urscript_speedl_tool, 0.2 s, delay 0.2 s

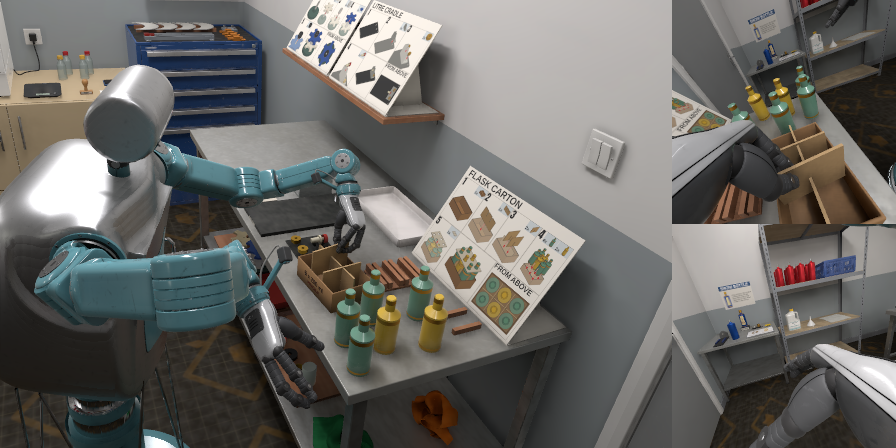R 16 651 668, 78 61 -9, -11 0 -99, 96, tips 15 -12 123, 21 106 124, 4 106 125. L 74 770 1234, -29 94 -19, -64 -4 77, 0, tips 16 -36 124, 20 -50 125, 5 -52 124. Base. Camera 872, 4 49 87, 100 -8 0

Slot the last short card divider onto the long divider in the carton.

speedl(in_tool([0.000, 0.000, 0.000, 0.00, 0.00, 0.00]), a=5) # right
rq_move(0) # right
set_thumb([0.000, 0.000, 0.000]) # right
set_index([0.000, 0.000, 0.000]) # right
set_middle([0.000, 0.000, 0.000]) # right
speedl(in_tool([-0.014, -0.001, 0.035, 0.00, 0.00, 0.00]), a=5) # left
rq_move(255) # left
set_thumb([0.000, 0.000, 0.000]) # left
set_index([0.000, 0.000, 0.000]) # left
set_middle([0.000, 0.000, 0.000]) # left
set_base([0.000, 0.000, 0.00])
